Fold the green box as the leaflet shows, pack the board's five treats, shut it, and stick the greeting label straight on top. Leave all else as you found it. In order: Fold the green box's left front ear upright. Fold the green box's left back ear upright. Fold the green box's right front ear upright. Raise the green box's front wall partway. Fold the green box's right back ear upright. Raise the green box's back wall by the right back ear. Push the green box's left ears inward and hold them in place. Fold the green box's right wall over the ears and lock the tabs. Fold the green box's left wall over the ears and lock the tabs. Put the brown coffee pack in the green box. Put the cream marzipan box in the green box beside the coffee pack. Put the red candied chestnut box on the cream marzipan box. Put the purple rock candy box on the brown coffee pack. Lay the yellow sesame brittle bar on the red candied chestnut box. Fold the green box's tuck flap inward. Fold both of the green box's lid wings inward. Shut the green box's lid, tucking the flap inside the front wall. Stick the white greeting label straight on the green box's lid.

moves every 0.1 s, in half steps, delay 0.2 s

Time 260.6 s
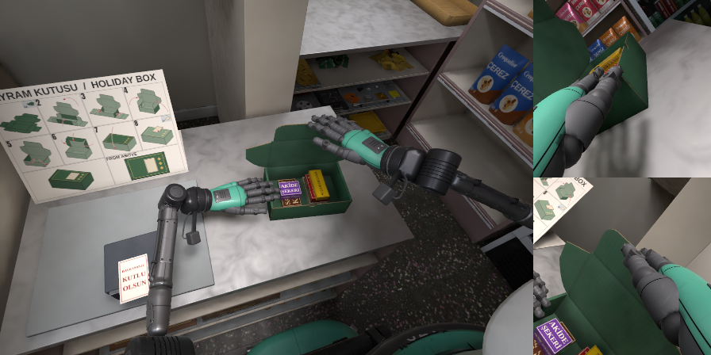C554 R550624352471591531445458572030t556604574i527643597m504654602r483644597l460625583e657615302 L500674344539591514414541471032t555396574i528353592m505346601r482353595l460378585e470630253

R499532502527502503500 Li500502502r500505505
R499538508526502504500m500499501r500500501e506522468 Li500502502
R499548510524500504500l500497503 Li500503503r500504505
R501556503515500501500 Li500503503r501504505
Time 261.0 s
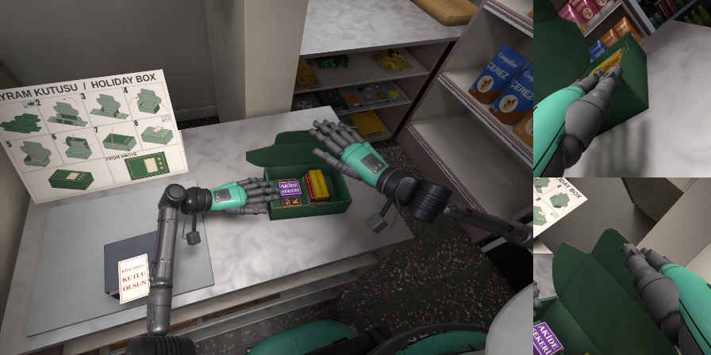C554 R550629352469582549447443562030t556604574i527643597m504654601r483645597l460625583e660619295 L500674344540591514414542472031t555396574i527354594m505347602r482355596l460378585e470630254

R502562494r500499501
R499562496m500497503r500499501l500495505 Li500503502
R498556499l499498503 Li500503502
R499550502494500500500m500499501r500498502l499498502 Li500503501
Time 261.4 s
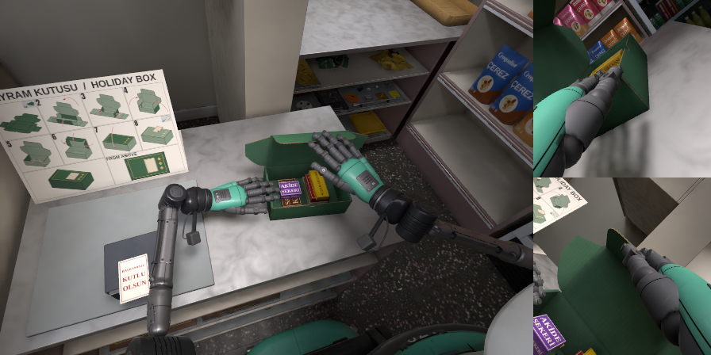C554 R550638351468576557447436555030t556604574i527643597m505654602r483646596l460623584e661624288 L500674345540591514414542472031t555396574i527355595m505347602r482355597l460378585e470631254

R501540504490500499500r500499501l499498502 L499510497i500502501
R500530506485500499500r500499501l500498503 L498508499i500500498
R498522506482500498500l500497504 L498506499i500500498
R498516506482500498500m499500501l500498502 L498508499i500501501
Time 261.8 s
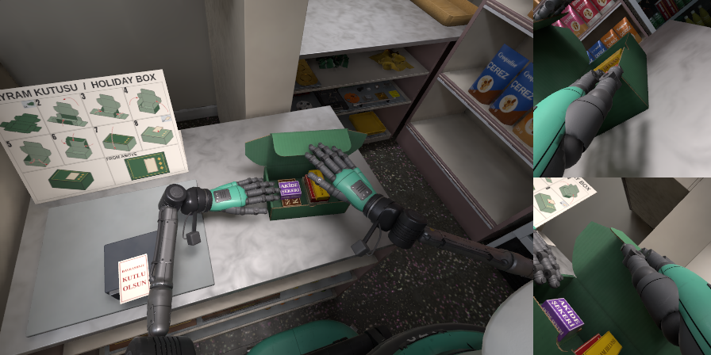C554 R550647351468578554447438558030t556604574i527643597m505653602r483645597l460622586e660626285 L500674344540591514414542472030t555396574i527357596m505347602r482354596l460378585e470631253

R497514508482500496500l500498501 Li500500502r500505506
R499512508484500497500
R499512508486500497500m500499500r500498502l500503497 Li500499500r500506507
R498510506 Li500501501
